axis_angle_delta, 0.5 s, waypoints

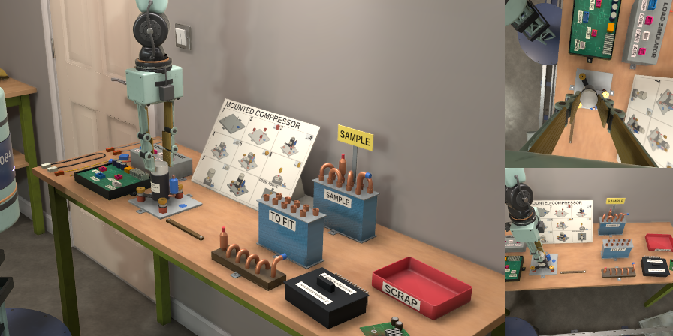R 519 48 836, 0 0 -100, 72 69 0, 44. Base. Camera 815 -1655 1458, -3 93 -35, 100 3 0

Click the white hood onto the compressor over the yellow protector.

position: 0.0 0.0 0.6; rotation: -0.16 0.92 -0.37 0.1; gripper: 6.3
base: 0.0 0.0 0.0
